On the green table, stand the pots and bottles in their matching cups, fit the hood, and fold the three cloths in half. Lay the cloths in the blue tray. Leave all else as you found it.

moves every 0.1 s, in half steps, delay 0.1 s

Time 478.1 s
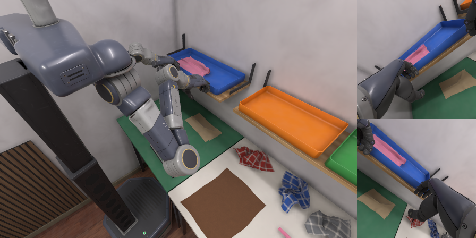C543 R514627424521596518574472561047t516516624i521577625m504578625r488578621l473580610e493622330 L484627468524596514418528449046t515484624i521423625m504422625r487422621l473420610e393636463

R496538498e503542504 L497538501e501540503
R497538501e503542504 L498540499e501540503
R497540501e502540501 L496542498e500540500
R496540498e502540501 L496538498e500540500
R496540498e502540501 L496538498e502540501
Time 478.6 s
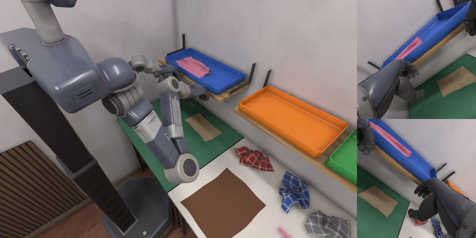C543 R514638424521596518574472561047t516516624i521577625m504578625r488578621l473580610e493634330 L485639469524596514418528449046t515484624i521423625m504422625r487422621l473420610e393648463

R498540499e501542503 L498540499e500540500
R498538499e501542503 L497538501e502540501
R497538501e501542503 L497538501e502540501
R496540500e502540501 L498540499e500540500
R496540498e500540500 L496542498e498540499
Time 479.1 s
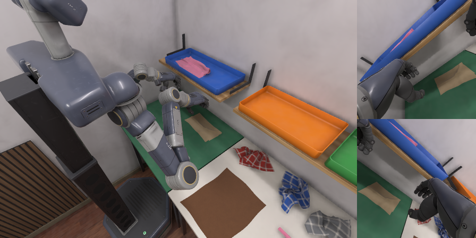C543 R514650424521596518574472561047t516516624i521577625m504578625r488578621l473580610e493645330 L484650469524596514418528449046t515484624i521423625m504422625r487422621l473420610e393659463

R498538499e502540501 L496540498e500540500
R498538499e503540504 L497536501e502540501
R498540499e503540504 L497538501e501540503
R497540501e502542501 L498540499e499540502
R496538500e503540504 L498538499e502540501
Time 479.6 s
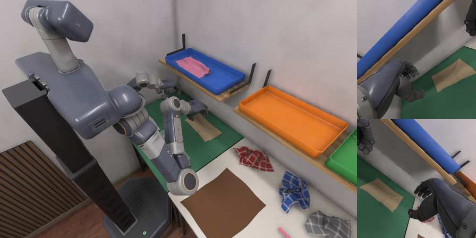C543 R514661424521596518574472561047t516516624i521577625m504578625r488578621l473580610e493657330 L484661469524596514418528449046t515484624i521423625m504422625r487422621l473420610e393671463

R496538498e502540501 L498538499e502540501
R498536499e504540502 L496536500e501540503
R498530499e510538507 L496530500e506536505
R496520500e510528507 L498520499e508528506
R497510501e504514504 L498512499e503514504
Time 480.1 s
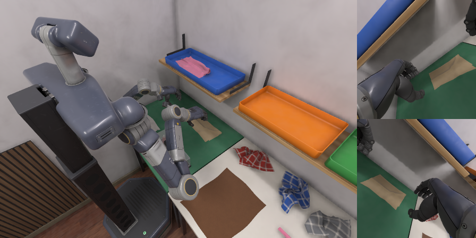C543 R514672424521596518574472561047t516516624i521577625m504578625r488578621l473580610e494668330 L484672469524596514418528449046t515484624i521423625m504422625r487422621l473420610e394682463

hold
hold
R496500498
hold
hold
